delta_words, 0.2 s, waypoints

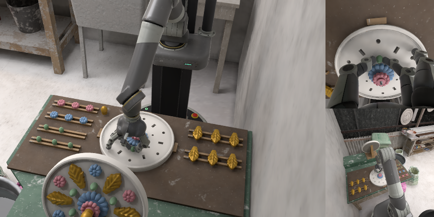R -74 1132 910, 1 100 0, -94 1 33, 14, tips 0 -21 175, 30 94 177, 0 17 177, -30 102 174. Camera 1959, 3 70 71, 100 -4 0

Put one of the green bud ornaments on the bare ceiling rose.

R down 1 close 14t500505498i500500500m500494498r500503498
